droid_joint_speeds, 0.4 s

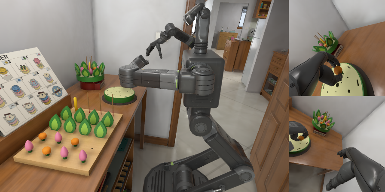R joints 79 109 -36 136 93 -90 52, 283 -413 273, 0 0 -100, 93 -37 0, 96, tips 15 -12 123, 21 106 124, 4 106 125, -13 107 122, -28 104 102. L joints 89 -9 -89 85 37 -71 72, 469 -242 112, 21 -11 -97, -84 49 -23, 22, tips 15 -27 124, 24 -65 125, 6 -65 125, -10 -43 56, -22 -42 51. Torso joints 247. Base. Camera 186 954 536, 10 -91 -40, -99 -13 5

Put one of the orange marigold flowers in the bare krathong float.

[0.00, 0.00, 0.00, 0.00, 0.00, 0.00, 0.00, 0.00, 0.000, 0.000, 0.000, 0.000, 0.000, 0.000, 0.000, 0.000, 0.000, 0.000, 0.000, 0.000, 0.000, 0.000, 0.000, -0.05, -0.01, -0.03, -0.02, -0.05, 0.03, 0.01, 0.92, 0.000, 0.000, 0.000, 0.000, 0.000, 0.000, 0.000, 0.000, 0.000, 0.000, 0.000, 0.000, 0.000, 0.000, 0.000, 0.000, 0.000, 0.000, 0.000]
